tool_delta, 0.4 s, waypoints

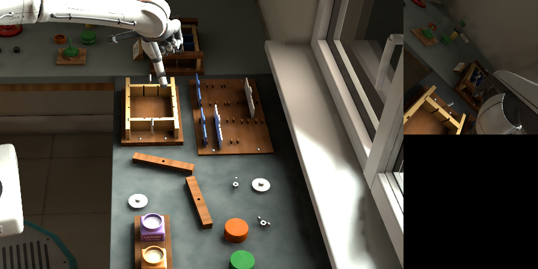R -62 1013 1468, 23 97 7, -11 -4 99, 89, tips 22 -8 176, 22 142 178, 8 62 106, -14 57 94, -30 55 84. Base. Camera 1131, 4 65 76, 100 -5 0

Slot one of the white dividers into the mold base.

R477477495504506516483t500509500i500482500m500500500r500500500l501500500 B500500500
